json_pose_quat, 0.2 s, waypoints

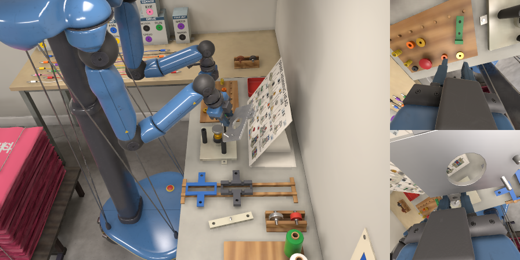R 438 -77 242, 35 20 -92, -36 -87 -33, 28. L 350 249 132, 0 0 -100, -46 -89 0, 36. Base. Camera 453 -1087 1175, -10 71 -69, 99 6 -9
{"right": {"position": [0.438, -0.077, 0.242], "rotation": [0.140, -0.956, 0.210, -0.150], "gripper": 0.028}, "left": {"position": [0.350, 0.249, 0.132], "rotation": [0.002, 0.971, -0.238, 0.000], "gripper": 0.036}, "base": [0.000, 0.000, 0.000]}

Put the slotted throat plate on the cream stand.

{"right": {"position": [0.430, -0.038, 0.239], "rotation": [0.129, -0.925, 0.346, -0.093], "gripper": 0.016}, "left": {"position": [0.350, 0.250, 0.132]}}
